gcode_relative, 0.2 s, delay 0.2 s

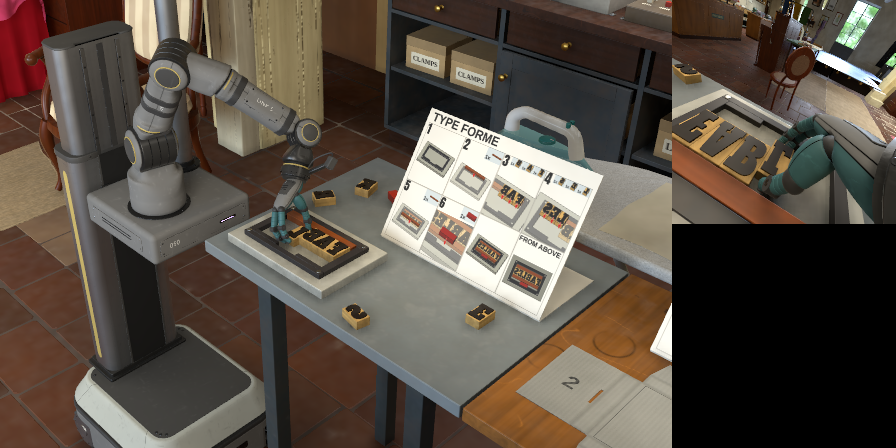R 456 86 41, 39 0 -92, -1 -100 -1, 49, tips 13 6 105, 18 68 105, 3 68 105. Base. Camera 1615 -942 1044, -60 59 -53, 70 71 0

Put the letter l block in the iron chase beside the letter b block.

G91 G1 X1.0 Y-0.4 Z4.7 A7.2 B2.0 C0.3 S58.3
M100 (thumb) 0.0 -1.4 0.0
M100 (index) 0.0 3.6 0.0
M100 (middle) 0.0 3.5 0.0
